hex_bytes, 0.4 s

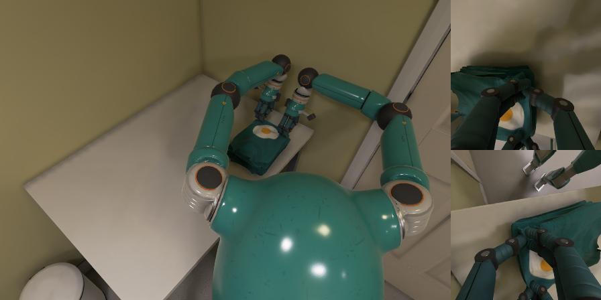R 244 799 797, -21 96 -21, -69 -29 -66, 0, tips 0 -7 143, 12 6 145, -12 7 145. L 157 798 882, -22 96 -20, 68 30 67, 0, tips 0 2 142, 12 0 142, -12 -6 145. Base. Camera 1646, 0 75 66, 100 -1 0

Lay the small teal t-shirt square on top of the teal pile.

7F47D57DE861810802F4C8006AA8A680092087480091D87480082A7E579C7EB804F9A80095389E8006EC8778006EB870800800800
